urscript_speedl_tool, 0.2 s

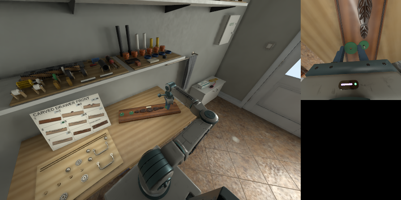R 160 677 665, -1 100 -1, -20 1 98, 39. Base. Camera 766, 0 67 75, 100 0 0

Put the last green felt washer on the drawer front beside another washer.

speedl(in_tool([-0.185, 0.096, -0.001, 0.00, 0.02, -0.02]), a=5)
rq_move(190)
set_base([0.000, 0.000, 0.00])
